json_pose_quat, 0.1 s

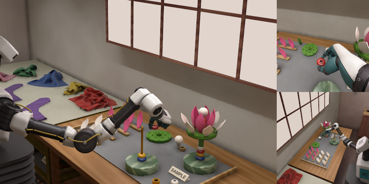R 652 -432 163, 3 53 -85, 100 -8 -2, 18, tips 15 23 124, 15 67 125, 7 45 62, -10 41 57, -22 41 52. Base. Camera -442 -1709 915, 58 75 -33, 79 -61 1
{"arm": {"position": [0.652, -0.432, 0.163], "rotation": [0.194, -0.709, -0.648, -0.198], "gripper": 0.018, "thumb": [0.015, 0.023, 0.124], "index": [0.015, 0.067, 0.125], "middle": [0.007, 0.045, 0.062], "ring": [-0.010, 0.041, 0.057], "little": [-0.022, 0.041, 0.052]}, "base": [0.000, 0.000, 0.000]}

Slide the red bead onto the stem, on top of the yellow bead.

{"arm": {"position": [0.613, -0.450, 0.203], "rotation": [0.199, -0.694, -0.663, -0.196], "gripper": 0.003, "thumb": [0.015, 0.036, 0.122], "index": [0.016, 0.054, 0.122], "ring": [-0.010, 0.042, 0.057], "little": [-0.021, 0.041, 0.051]}}
